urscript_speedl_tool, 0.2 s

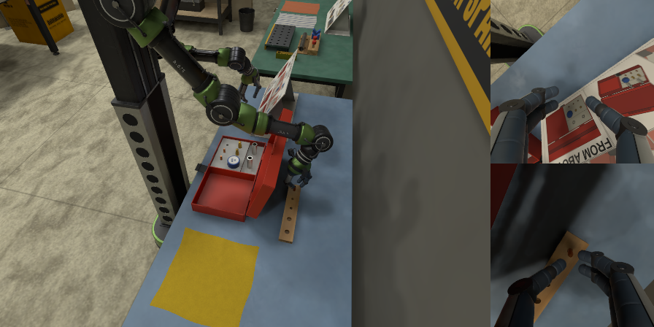R 201 883 700, 5 100 6, 91 -7 40, 17, tips 0 -18 146, 12 17 147, -12 16 147. L 22 829 1212, 0 100 0, 84 0 54, 40, tips 0 29 145, 12 -28 147, -12 -28 147. Base. Camera 947, 0 74 68, 100 0 0

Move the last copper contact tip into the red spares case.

speedl(in_tool([0.001, -0.007, 0.056, 0.00, 0.00, 0.00]), a=5) # right
rq_move(220) # right
set_thumb([0.000, 0.000, 0.000]) # right
set_index([0.000, 0.000, 0.000]) # right
set_middle([0.000, 0.000, 0.000]) # right
speedl(in_tool([0.000, 0.000, 0.000, 0.00, 0.00, 0.00]), a=5) # left
rq_move(175) # left
set_thumb([0.000, 0.000, 0.000]) # left
set_index([0.000, 0.000, 0.000]) # left
set_middle([0.000, 0.000, 0.000]) # left
set_base([0.000, 0.000, 0.00])
